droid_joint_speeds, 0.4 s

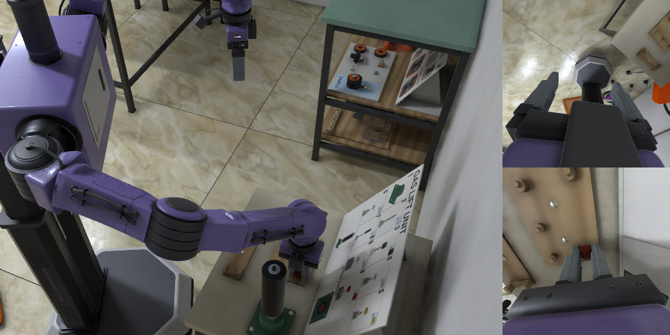R joints 90 34 55 72 84 67 -48, 574 -249 23, 0 0 -100, 90 -43 0, 21. L joints 162 18 26 110 -6 -75 55, 449 163 351, 0 0 -100, 0 -100 0, 94. Torso joints 750. Base. Camera 429 -909 1106, 3 68 -73, 100 -6 -1

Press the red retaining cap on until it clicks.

[0.19, 0.09, -0.02, 0.17, -0.01, 0.12, 0.00, 1.00, 0.00, 0.00, 0.00, 0.00, 0.00, 0.00, 0.00, 0.00, 0.000, 0.000, 0.000, 0.000]
